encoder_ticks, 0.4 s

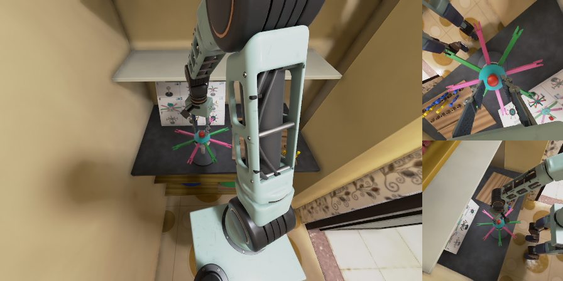R joints -12 19 -3 115 1 46 42, 452 62 228, 1 0 -100, 56 83 0, 44. Torso joints 424. Camera -7 119 752, 59 -13 -80, -22 -98 0
1917,2265,2009,3358,2061,2566,2521,44,424

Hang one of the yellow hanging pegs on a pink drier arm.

1976,2220,1974,3386,2073,2582,2490,30,424
